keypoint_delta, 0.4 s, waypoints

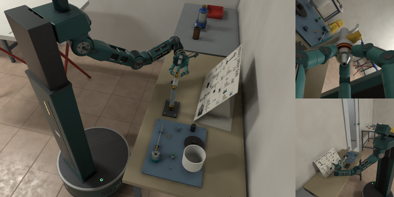R 178 765 978, -25 0 -97, -85 -48 22, 25, tips 0 -21 153, 18 10 152, -18 11 153. Base. Camera 1735, 1 70 71, 100 -2 0

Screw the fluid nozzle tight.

R501500500475501507526499493t500505500i497499500m505497500 B500500500
